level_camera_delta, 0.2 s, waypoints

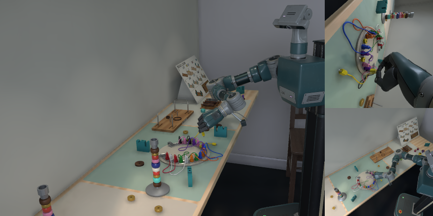R 147 618 1466, -57 67 46, -64 -1 -77, 0, tips 18 40 106, 19 50 108, 7 46 62, -10 44 56, -22 42 50. Base. Camera 699, -2 32 95, 100 6 0

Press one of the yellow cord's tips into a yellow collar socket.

R491512473500500500501t502513493i503488491m500500501r500500500l500500500 B500500500
